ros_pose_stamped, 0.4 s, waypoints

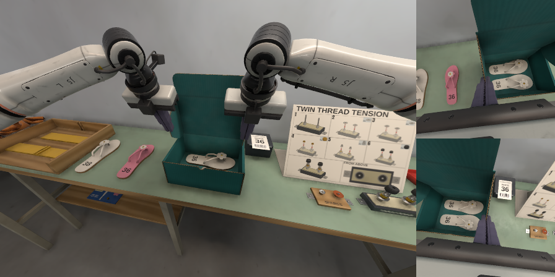R 539 -88 226, 44 -6 -90, -15 -99 0, 2. L 574 169 225, 45 -6 -89, -12 -99 0, 2. Base. Head 4 34. Camera 158 6 469, 82 5 -57, 6 -100 0
right_pose: {position: {x: 0.5386, y: -0.0885, z: 0.2259}, orientation: {x: 0.971, y: -0.071, z: 0.228, w: 0.016}}
right_gripper: {position: 0.0019}
left_pose: {position: {x: 0.5736, y: 0.1686, z: 0.2252}, orientation: {x: 0.971, y: -0.059, z: 0.230, w: 0.015}}
left_gripper: {position: 0.0019}
base: {forward: 0.0000, left: 0.0000, turn_left: 0.000}
head: {pan: 0.063, tilt: 0.602}

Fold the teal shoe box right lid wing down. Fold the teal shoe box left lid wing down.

right_pose: {position: {x: 0.5122, y: -0.0839, z: 0.1820}, orientation: {x: 0.926, y: -0.062, z: 0.372, w: 0.026}}
right_gripper: {position: 0.0000}
left_pose: {position: {x: 0.5476, y: 0.1715, z: 0.1814}, orientation: {x: 0.925, y: -0.059, z: 0.373, w: 0.026}}
left_gripper: {position: 0.0005}
base: {forward: -0.0002, left: -0.0001, turn_left: 0.000}
head: {pan: 0.065, tilt: 0.603}
